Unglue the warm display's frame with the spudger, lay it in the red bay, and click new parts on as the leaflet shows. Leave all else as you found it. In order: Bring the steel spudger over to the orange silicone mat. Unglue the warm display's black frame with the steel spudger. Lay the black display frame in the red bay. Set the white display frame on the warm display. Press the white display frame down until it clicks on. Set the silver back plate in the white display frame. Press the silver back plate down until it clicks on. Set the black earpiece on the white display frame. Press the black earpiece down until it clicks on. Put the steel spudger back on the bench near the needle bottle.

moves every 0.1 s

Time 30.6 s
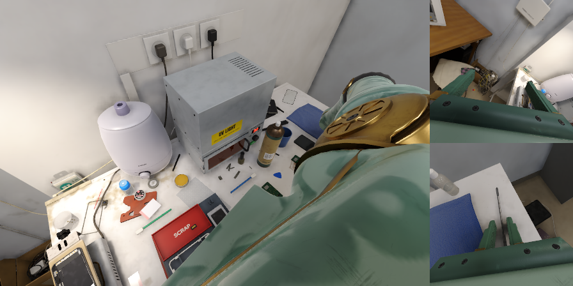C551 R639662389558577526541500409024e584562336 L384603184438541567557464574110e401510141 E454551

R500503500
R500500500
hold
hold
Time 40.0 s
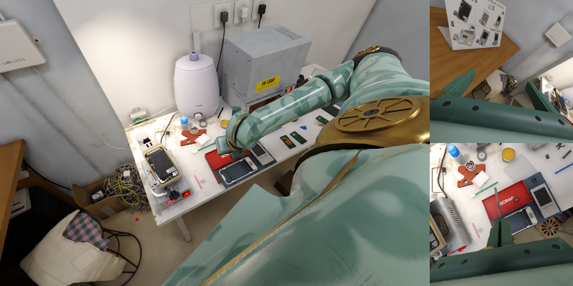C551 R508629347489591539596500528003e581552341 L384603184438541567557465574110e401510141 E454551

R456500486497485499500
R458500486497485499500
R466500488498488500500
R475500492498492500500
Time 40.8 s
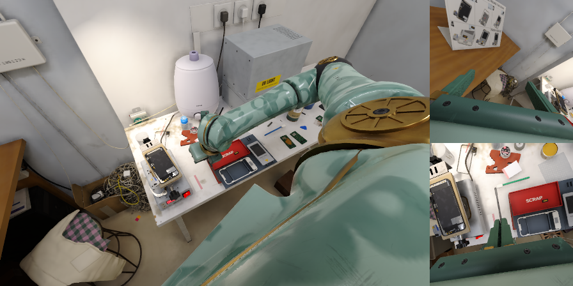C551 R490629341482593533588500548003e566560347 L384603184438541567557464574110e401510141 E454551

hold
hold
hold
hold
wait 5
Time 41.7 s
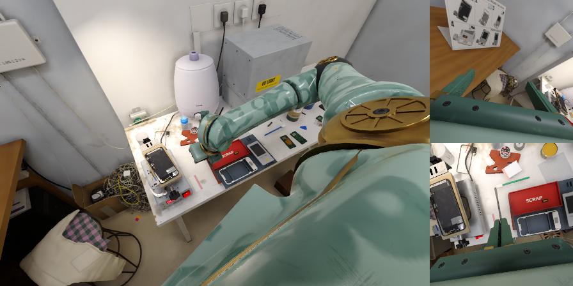C551 R490629341482593533588500548003e566560347 L384603184438541567557464574110e401510141 E454551

hold
hold
hold
hold
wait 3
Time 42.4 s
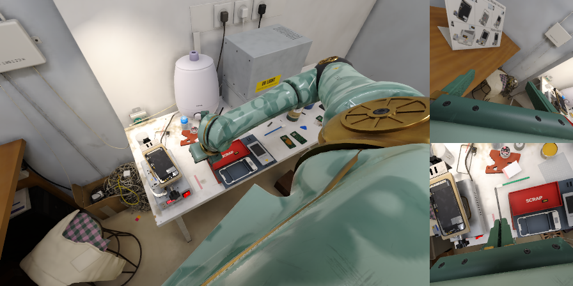C551 R490629341482593533588500548003e566560347 L384603184438541567557464574110e401510141 E454551

hold
hold
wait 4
R501507498503499502500
R502516497506499504500
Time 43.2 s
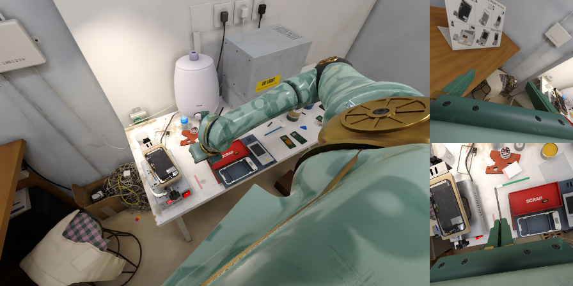C551 R490630341481592534588500548003e566560346 L384603184438541567557464574110e401510141 E454551

R503527495511500506500
R504534493514501508500
R504537492514500509500
R504537493512500508500
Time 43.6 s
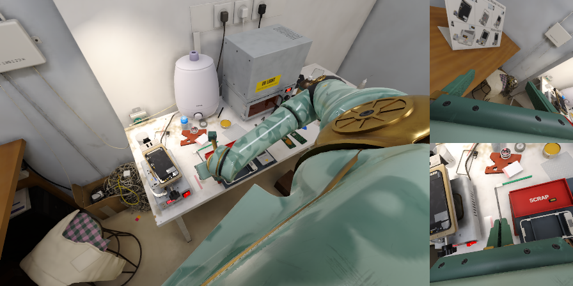C551 R491643339473583549588500548003e566570342 L384603184438541567557464574110e401510141 E454551

R504534494509500505500
R502531496505500503500
R501525498
R501519499
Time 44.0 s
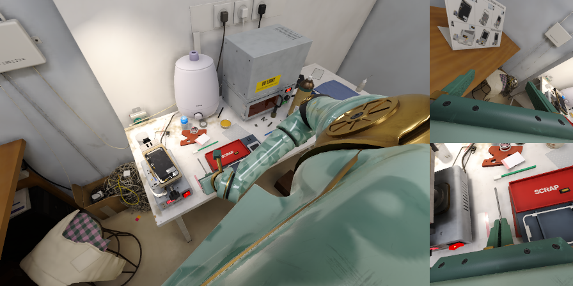C551 R492656337469577556588501548003e564578338 L384603184438541567557464574110e401510141 E454551

R501510500
hold
hold
hold
hold
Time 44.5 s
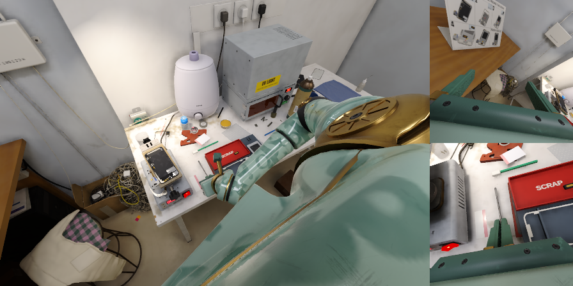C551 R492659337469577556588501548003e563580338 L384603184438541567557464574110e401510141 E454551

hold
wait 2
R500500500
R500502500
R500504499
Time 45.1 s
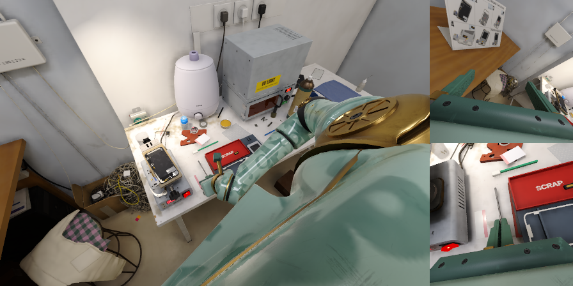C551 R492659337469577556588501548003e563580338 L384603184438540567557464574110e401510141 E454551

R500505499e496500501
R500504500
R500503501
hold
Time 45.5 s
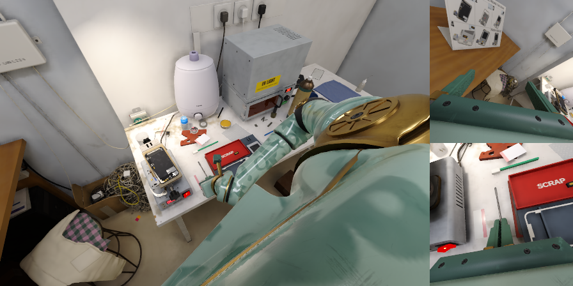C551 R492661337469577556588501548003e562580338 L384603184438541567557464574110e401510141 E454551

R501503499500499499500
R500500500500500500500
hold
R500500500
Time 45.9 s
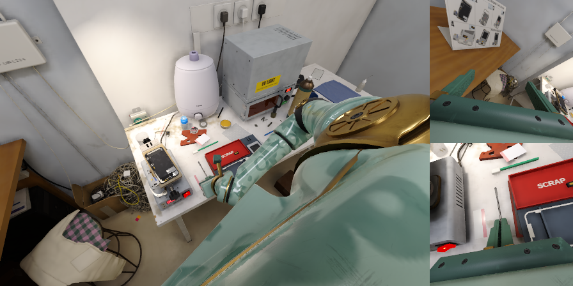C551 R492661337469576556588501548003e562580338 L384603184438541567557464574110e401510141 E454551

hold
hold
hold
R501500499500499499511
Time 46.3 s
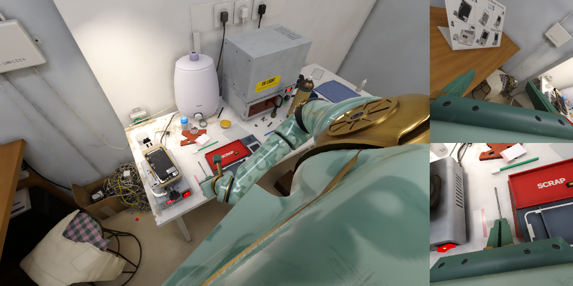C551 R492661337469577556588500548003e562580338 L384603184438541567557464574110e401510141 E454551

hold
hold
hold
hold
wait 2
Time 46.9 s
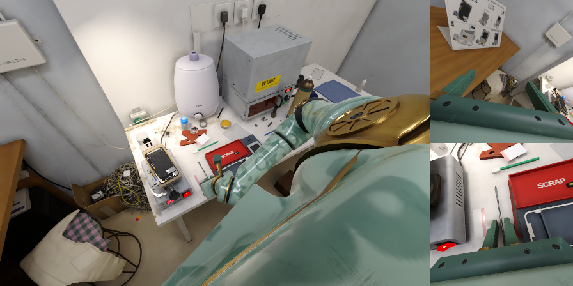C551 R492661337469577556587500549014e562580338 L384603184438541567557464574110e401510141 E454551

hold
hold
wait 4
R500492500
R499484501498500499500
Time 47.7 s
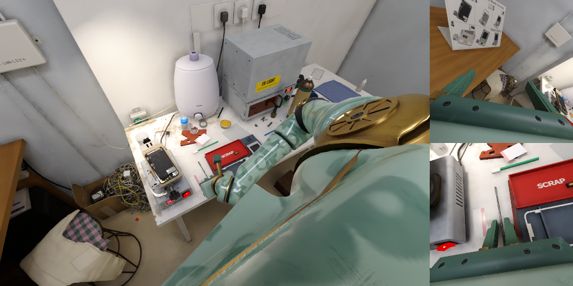C551 R492660337469577556587500549014e562580338 L384603184438541567557464574110e401510141 E454551

R498485505492501496500
R496491509485500492500
R494497513479500488500
R493500514475500485500
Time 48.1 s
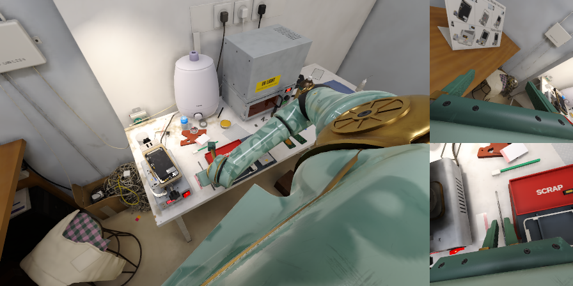C551 R491656340478589541588500548014e561572343 L384603184438540567557464574110e401510141 E454551

R493500514473500485500
R492499513474500486500
R494501510479501489500
R495504507485501492500
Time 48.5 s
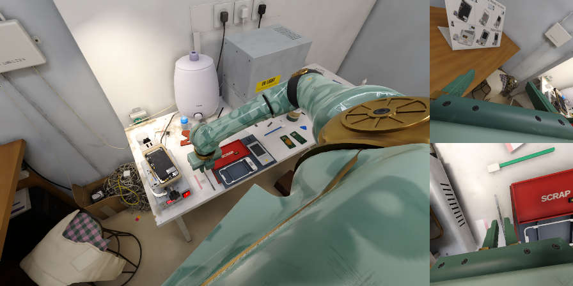C551 R488656345494599510588500548014e554567347 L384603184438540567557464574110e401510141 E454551

R498509503492500495500
R500511501
R501508500499500500500
R501503500
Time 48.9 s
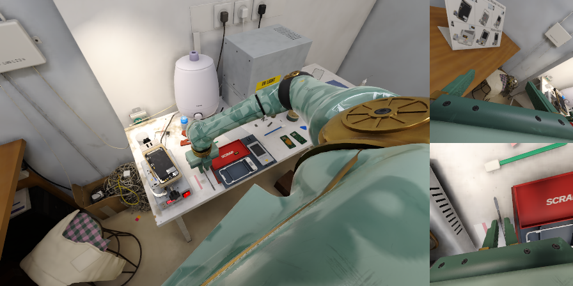C551 R487660346500600500588500548014e550568347 L384603184438541567557464574110e401510141 E454551

hold
hold
R500500500
hold
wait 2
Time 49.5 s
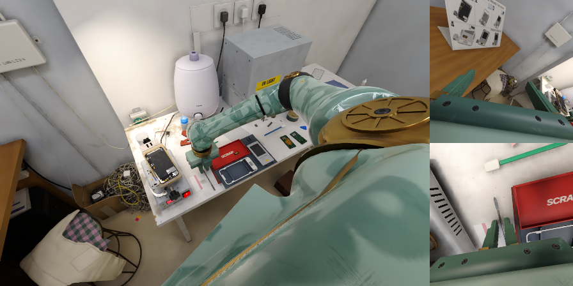C551 R487660346500600500588501548014e550568347 L384603184438541567557464574110e401510141 E454551

hold
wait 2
R500500500
R500502500
R500504500
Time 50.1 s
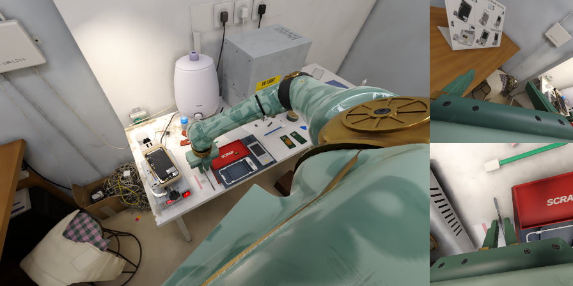C551 R487661346500600500588501548014e550569347 L384603184438541567557464574110e401510141 E454551

R500505500
R500504500
R500504500
R500503500
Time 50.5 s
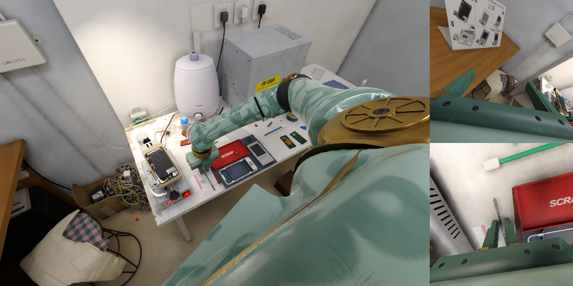C551 R487662346500600499588501548014e549570347 L384603184438541567557464574110e401510141 E454551

R500500500
hold
hold
hold
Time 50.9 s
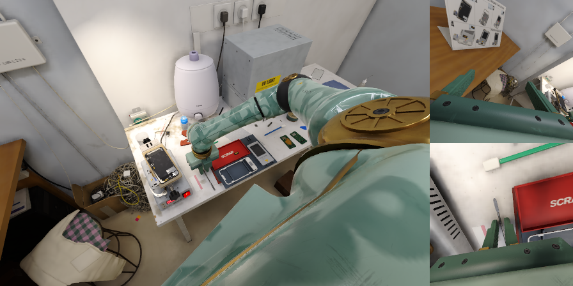C551 R487662346500600499588501548014e549570347 L384603184438541567557464574110e401510141 E454551

hold
hold
R500500500500500500486
hold
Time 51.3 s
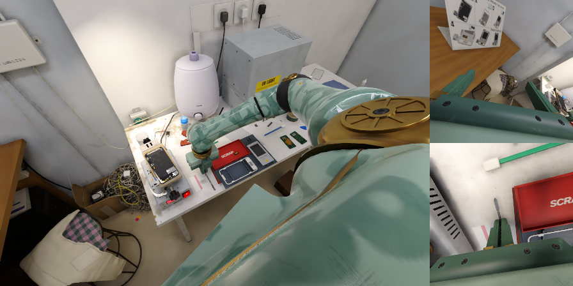C551 R487662346500600500588501548003e549570347 L384603184438541567557464574110e401510141 E454551

hold
hold
hold
hold
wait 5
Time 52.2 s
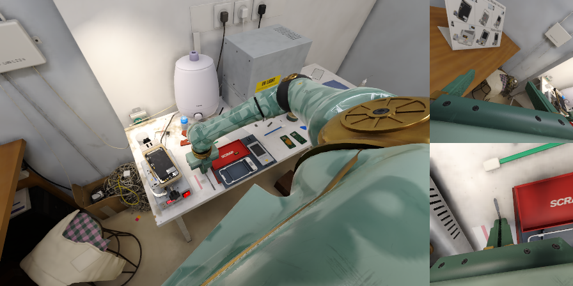C551 R487662346500600500588501548003e549570347 L384603184438541567557464574110e401510141 E454551

hold
hold
R500491500
R500481500
R498471501
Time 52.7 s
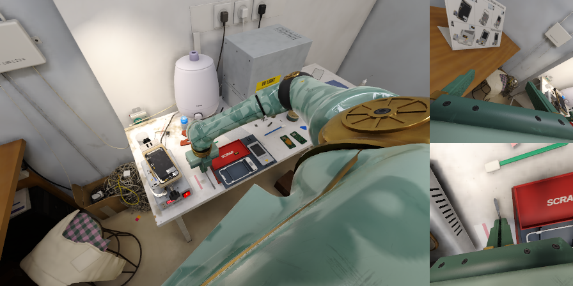C551 R487659346499600500588501548003e550568347 L384603184438541567557464574110e401510141 E454551

R497466501500498499500
R490462504499493498500
R485460507499488497500
R479459509498484497500
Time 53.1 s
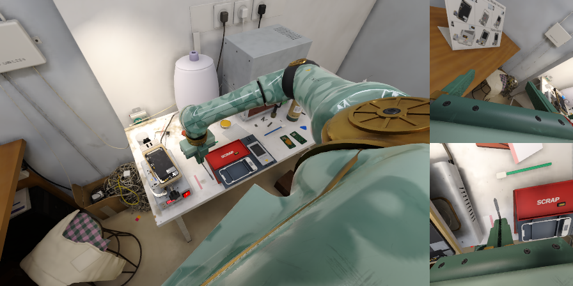C551 R483644348501600499583499556003e550561350 L384603184438540567557464574110e401510141 E454551

R478461510498482496500
R478467510497479496500
R479475510497476495500
R481485509497473495500
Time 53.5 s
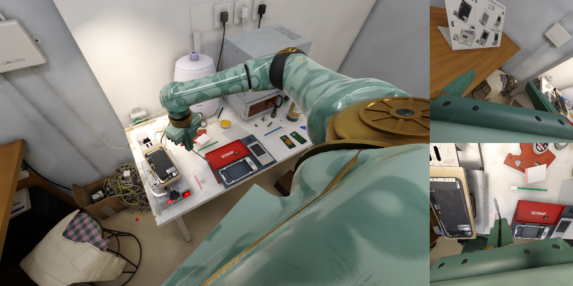C551 R475630352508600497562498578003e541557352 L384603184438540567557464574110e401510141 E454551

R483493508497471495500
R484498508497470495500
R484500508497469495500
R486502507497472495500
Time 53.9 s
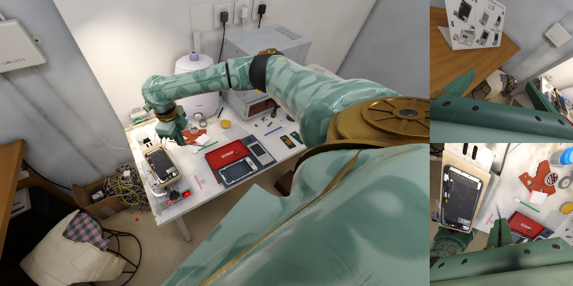C551 R468628355517599498524498597003e529558350 L384603184438541567557464574110e401510141 E454551

R489504506498478496500
R494508504499487498500
R498511501500494499500
R501508500
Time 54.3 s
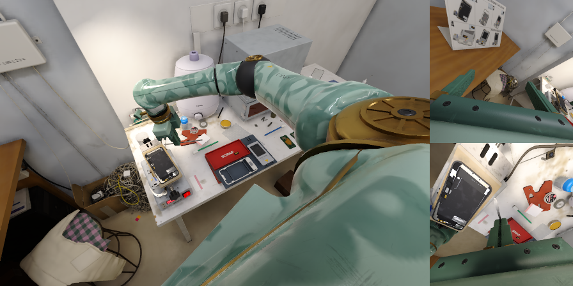C551 R465631357521598500502500600003e523560349 L384603184438541567557464574110e401510141 E454551

hold
R500500500
hold
hold
